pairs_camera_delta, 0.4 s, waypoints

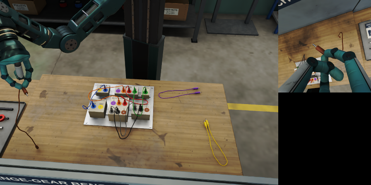R -402 -24 761, 2 87 49, -63 -37 68, 14, tips 0 29 105, 7 4 149, -7 4 149. Base. Camera 1866, 0 -63 -77

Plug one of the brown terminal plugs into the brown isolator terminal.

position x=+67 y=-16 z=-52 rotation rx=-13.6 ry=-15.3 rz=+8.3 grip=-14 thumb thumb_x=+0 thumb_y=+0 thumb_z=+0 index index_x=-6 index_y=-3 index_z=-3 middle middle_x=+7 middle_y=-3 middle_z=-4 | base forward=+0 left=+0 turn_left=+0.0
